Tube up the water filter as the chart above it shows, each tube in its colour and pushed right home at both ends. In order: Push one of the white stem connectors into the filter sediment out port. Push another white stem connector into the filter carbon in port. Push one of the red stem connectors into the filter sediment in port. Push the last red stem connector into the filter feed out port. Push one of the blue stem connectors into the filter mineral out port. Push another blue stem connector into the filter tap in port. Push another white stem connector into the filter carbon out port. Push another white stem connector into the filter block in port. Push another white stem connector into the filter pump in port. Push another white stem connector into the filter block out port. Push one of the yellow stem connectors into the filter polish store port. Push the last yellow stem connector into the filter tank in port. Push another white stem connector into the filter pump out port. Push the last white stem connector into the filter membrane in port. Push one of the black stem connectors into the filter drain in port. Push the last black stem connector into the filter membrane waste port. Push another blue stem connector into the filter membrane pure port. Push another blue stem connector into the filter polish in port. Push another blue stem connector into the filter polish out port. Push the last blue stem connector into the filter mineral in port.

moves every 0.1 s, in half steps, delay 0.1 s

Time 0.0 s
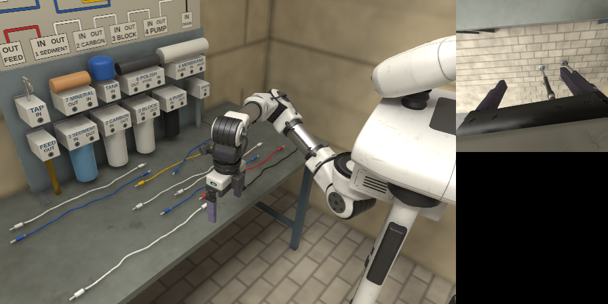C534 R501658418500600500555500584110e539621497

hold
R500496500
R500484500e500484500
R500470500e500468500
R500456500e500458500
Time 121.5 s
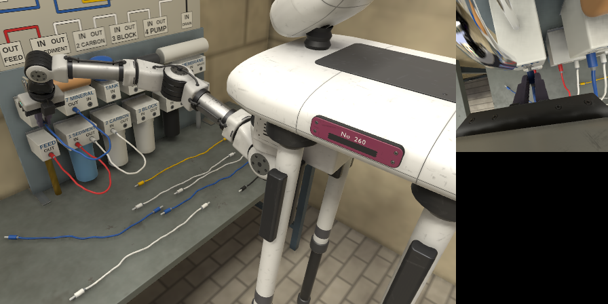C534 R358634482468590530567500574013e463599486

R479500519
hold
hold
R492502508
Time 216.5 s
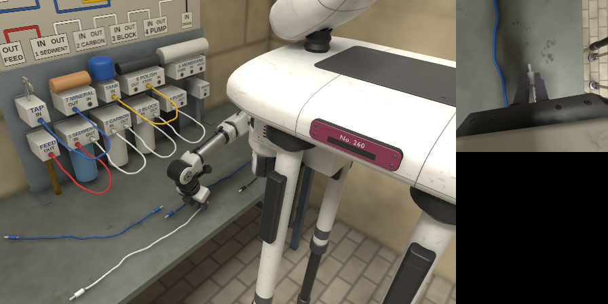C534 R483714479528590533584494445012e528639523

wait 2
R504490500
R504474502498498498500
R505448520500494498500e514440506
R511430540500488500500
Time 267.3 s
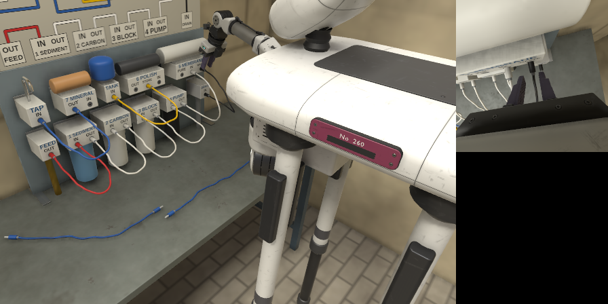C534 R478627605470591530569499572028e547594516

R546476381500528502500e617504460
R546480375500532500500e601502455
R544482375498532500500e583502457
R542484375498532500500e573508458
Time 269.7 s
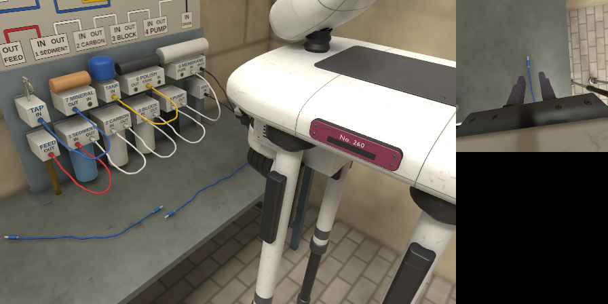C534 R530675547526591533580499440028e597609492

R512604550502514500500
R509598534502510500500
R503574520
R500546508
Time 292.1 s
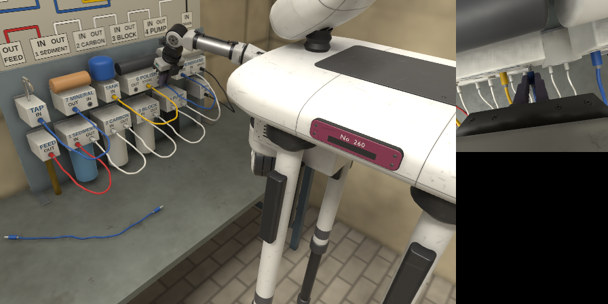C534 R437634567467590530568500574013e540598519

R484500513
R481500517
R481500517
R484502515
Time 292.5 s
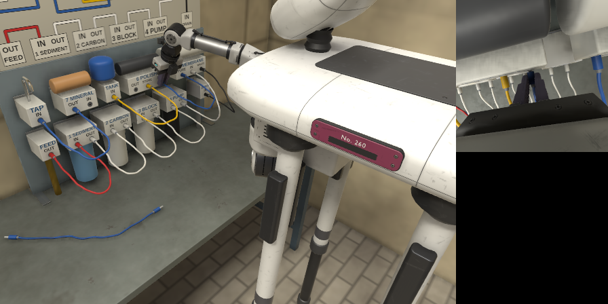C534 R435634569468590529567500574013e537599519

hold
R494500506
R500502500
Re512494496
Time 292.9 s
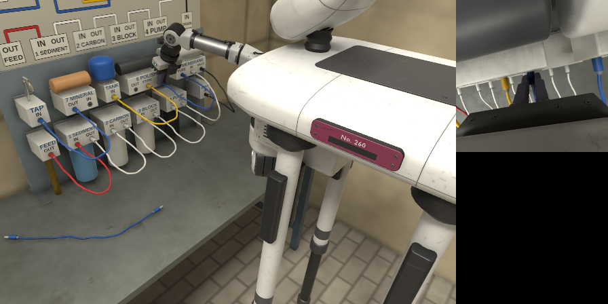C534 R435634569467590530568500574013e537599519

R500500498
hold
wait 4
R500500500500500500515
hold
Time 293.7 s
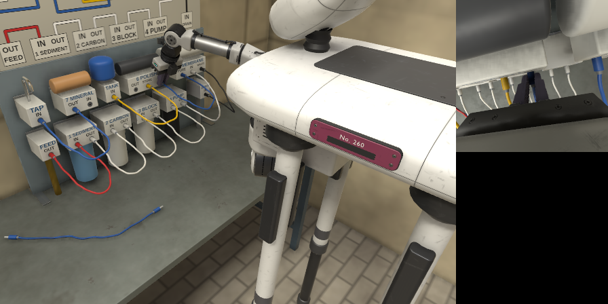C534 R435634569467589530568500574013e538598519

hold
hold
hold
hold
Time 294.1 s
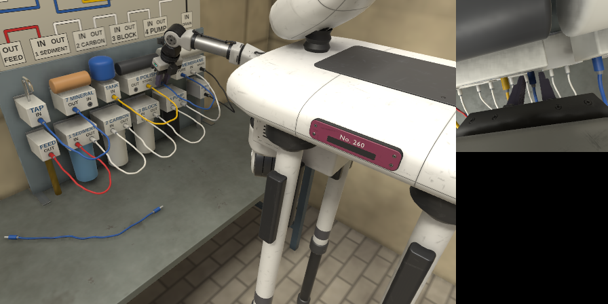C534 R435634569467589530568500574028e538598519

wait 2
R504492494
R510482488
R519468473
R519462453500502500500e528490493
R504480420500504500500e522498497
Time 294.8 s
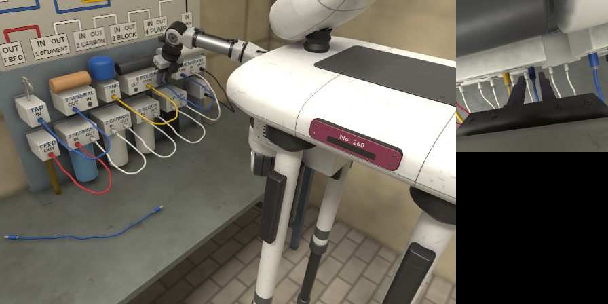C534 R438629565467589531568500574028e542596517

R487504396500506500500
R476522381500508498500
R472528379500510498500e482508505
R470530379500510500500e468514509
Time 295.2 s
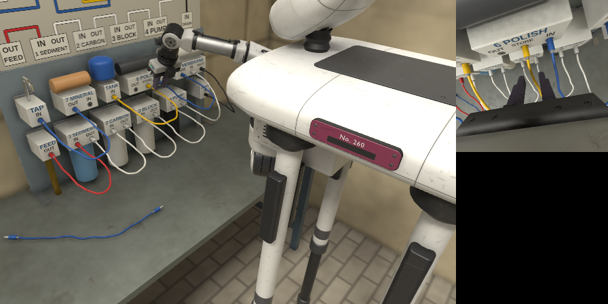C534 R436630546468589532571500571028e543595517

R468530379498508500500e460502505
R468530379498508500500e452486499
R470530379498508498500e440500502
R472530379500508498500e428516506
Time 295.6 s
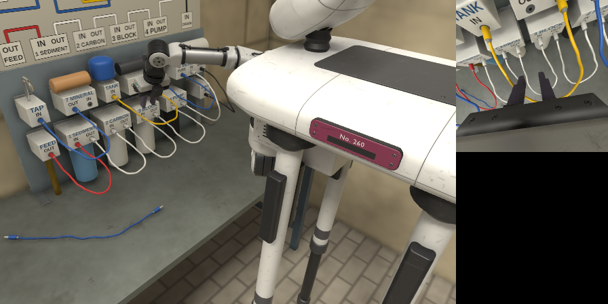C534 R430636520471589534575500566028e535595518

R470530379500508500500e420510500
R470530379498510500500e414492487
R470528379498510500500e409484479
R470528379500508500500e403486473
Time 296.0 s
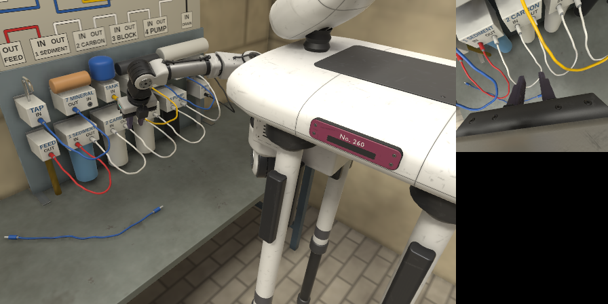C534 R424643494473589536579499561028e518596517

R470530379500508500500e397490465
R470530379498508500500e395492457
R470530379498510500500e392496449
R472532379500510500500e392498439
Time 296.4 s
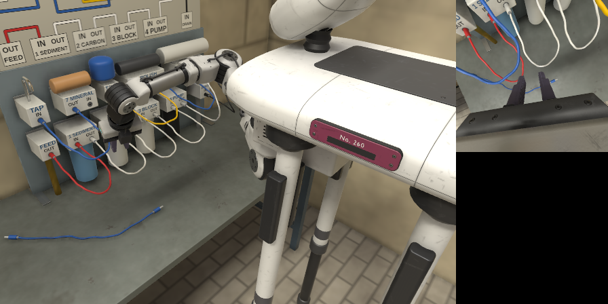C534 R417650465476590538584499555028e491593507

R476538381500514498500e392508431
R484548387498526498500e396516423
R497562404498540500500e406526425
R521576455500556500500e443520452
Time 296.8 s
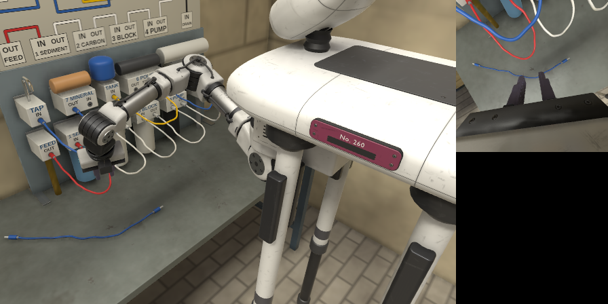C534 R413657443482590540590499545028e474595495

R546580513498568498500e482522491
R560574562498570498500e519528535
R563564586498564500500e542530557
R565558596498560500500e558528566
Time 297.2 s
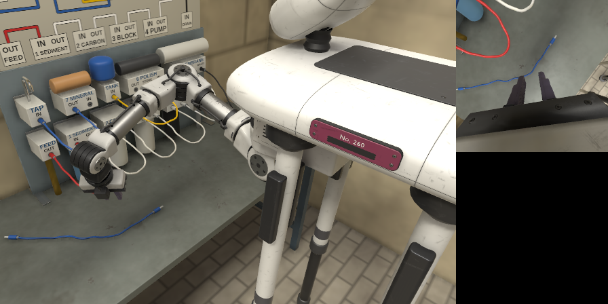C534 R421673443502590544600498501028e468600492

R563554596498558498500e564526564
R561558592498554498500e564528558
R555560584498548500500e562528550
R538554557498534500500e543524533
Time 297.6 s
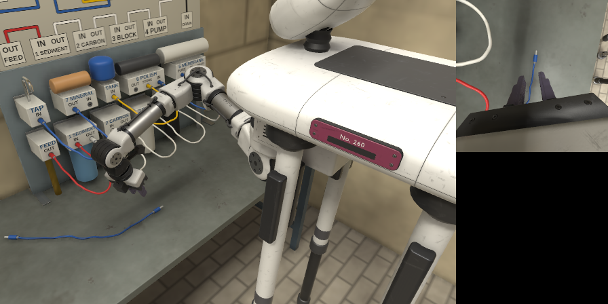C534 R434685463520590538591497459028e480606505

R521544529500518500500e516512512
R512540514500510500500e487442476
R510540514500508500500e472398449
R506534514500506500500e470414447
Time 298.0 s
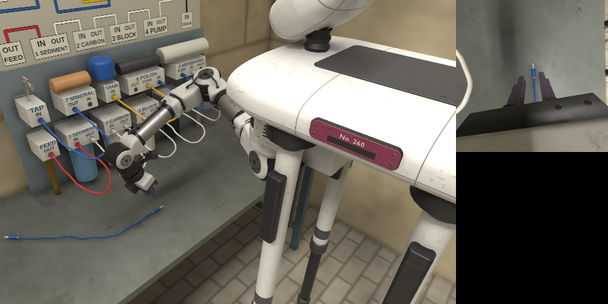C534 R440696471527591533583496444028e485605508

R504532506e473454459
R500522500e483478475
R500508498500500502500
hold
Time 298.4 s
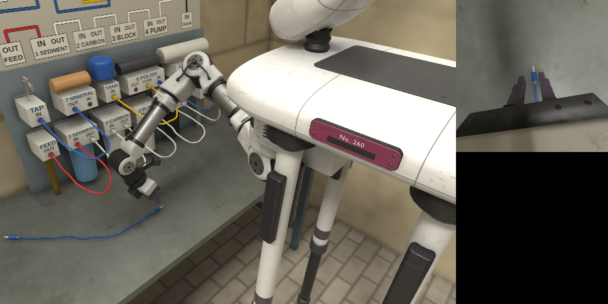C534 R441703473528591532581496441028e479592499

hold
hold
hold
hold
R500508500e494500496
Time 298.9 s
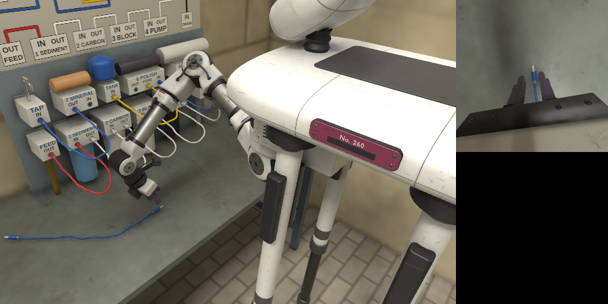C534 R441703473527591532581497441028e480592499

R500518500e486498490
R500532498500498500500e477494477
R502542498500496500500e467494467
R502542498500496500500e467492465
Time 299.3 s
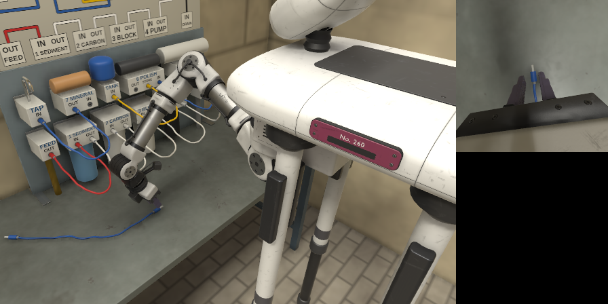C534 R441708473527591532581497442028e477592496

R500536498498496502500e471492467
R500526500e481492475
R500514500e488496486
hold
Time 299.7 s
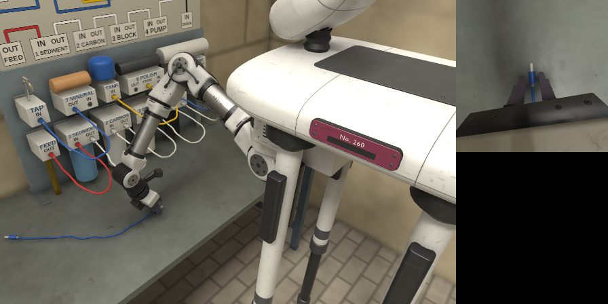C534 R441714473526591532583497444027e471590489

hold
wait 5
R500504500500500498473
hold
hold
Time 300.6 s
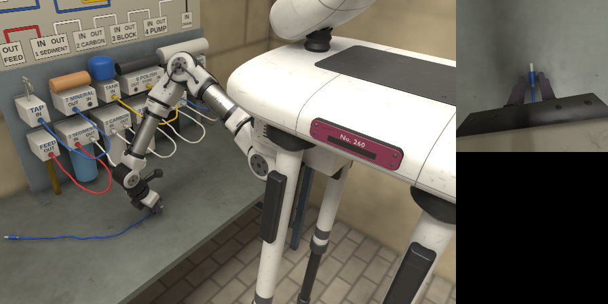C534 R441714473526591532583497444027e470590489

hold
hold
hold
hold
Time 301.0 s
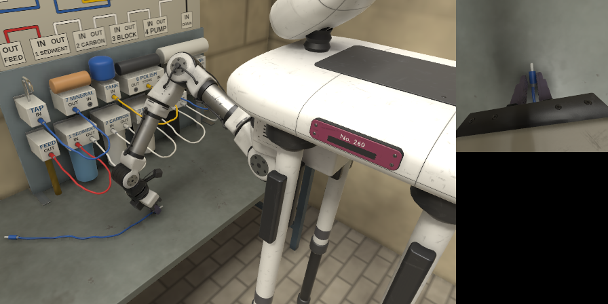C534 R441714473526591533583497444014e470590488

hold
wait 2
R504492498
R504476498e519492517
R504446502500496500500e543488535
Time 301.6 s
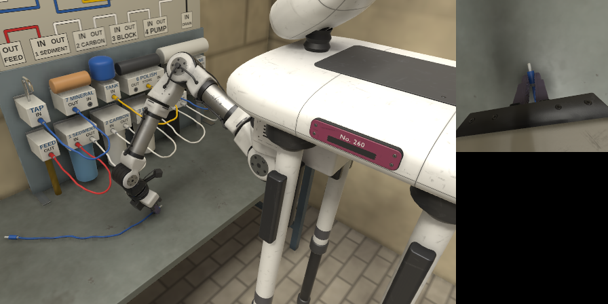C534 R441714473526591532583496444012e470590489

R508422508500492500500e562486550
R515402518500486500500e582478555
R521392529500478500500e596478555
R529388537502470500500e610488559
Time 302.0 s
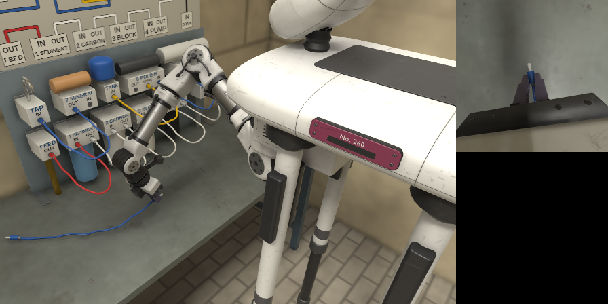C534 R443699474524591534586497449012e482586498

R535388541502464500500e620504564
R537388545502462500500e624524562
R535388547502462498500e622540558
R535388547502462498500e617530540
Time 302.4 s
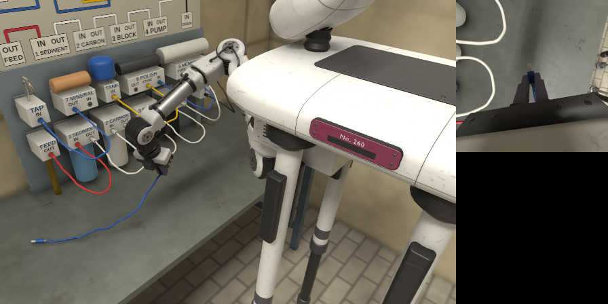C534 R449675482514591539596498471012e507586510

R537386547502462500500
R537386547502462500500
R537386547500460500500
R532388549500458500500
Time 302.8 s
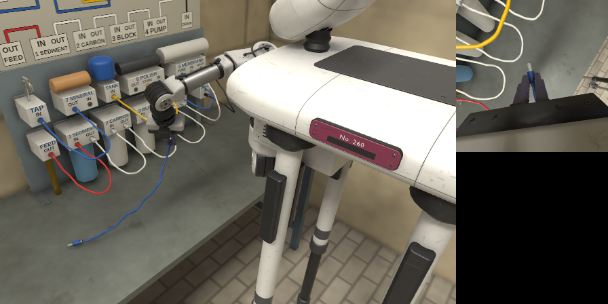C534 R457648493500591542600498502012e538588514

R528390555500458500500e594506489
R520396565502456500500e578516490
R508404576502452500500e560524496
R485430590500450502500e532538507
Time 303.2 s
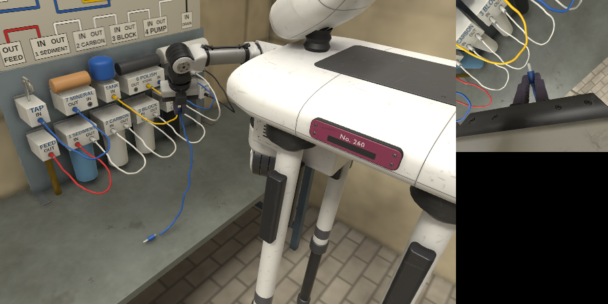C534 R462628504489591541596499529012e552589513

R463460601500452502500e503542516
R441498600502458502500e477544523
R429526594502466502500e461542525
R423540586502472500500e451536522
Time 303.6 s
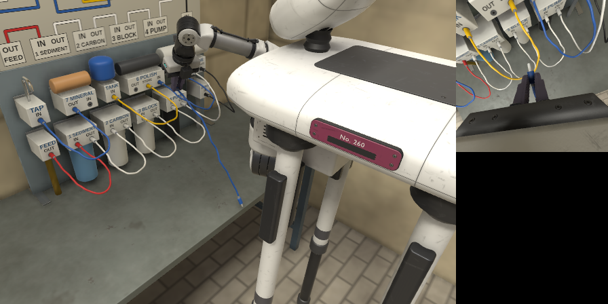C534 R455619523475591534580500560012e554598516

R423540580500478500500e445534520
R428536572500486502500e443526516
R436530564502490502500
R453520547
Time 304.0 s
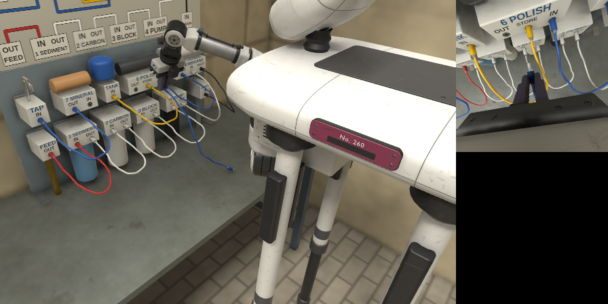C534 R438627542469591529569500572012e540606521

R467512527
R484506511
hold
R500500500
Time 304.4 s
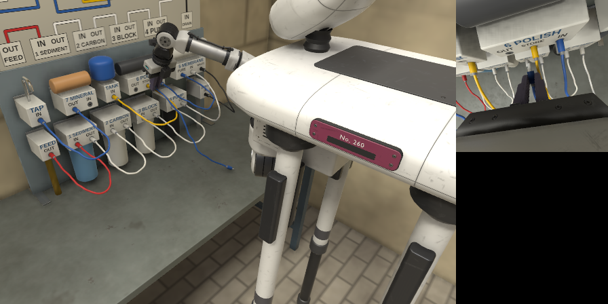C534 R432629547468590530568500574012e536607521

hold
hold
hold
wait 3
R490502496
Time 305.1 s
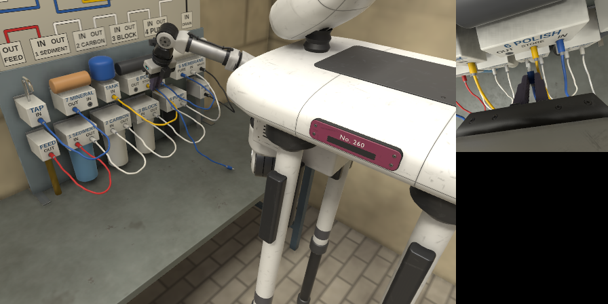C534 R432629547468590530568500574012e536607521

R480504493
R464508487
R454510485498500500500e462494499
R458510485
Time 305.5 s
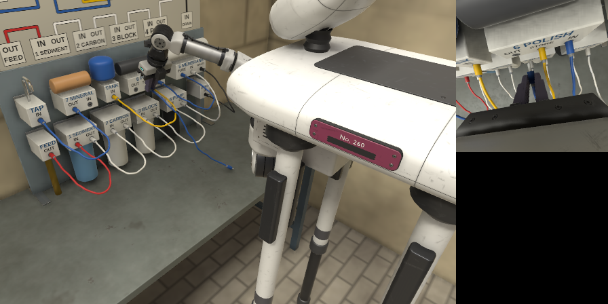C534 R427631545468590529568500574012e533607521

R472506491
R482506501
R486506508
R486508510
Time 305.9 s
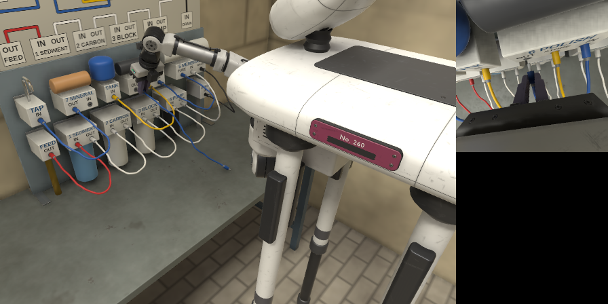C534 R421632544468590529568500574012e527606521

R488508512
R488504514
R488502512
R492500508
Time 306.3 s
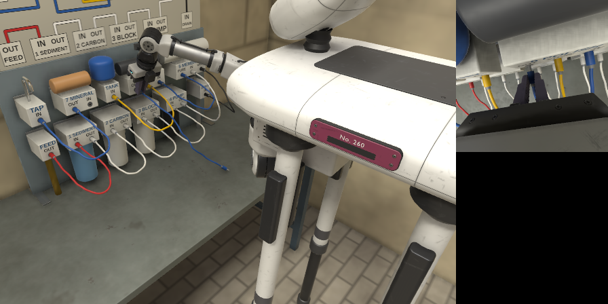C534 R419633547469591528568500574012e524607521

hold
hold
hold
hold
hold
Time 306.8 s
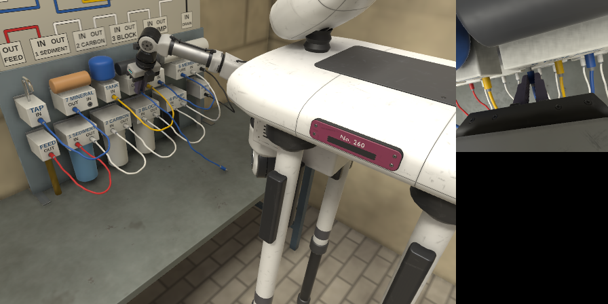C534 R418633547469591528568500574012e523607521

hold
R492500508
R486500514
R481500517
R479502519
R484502515
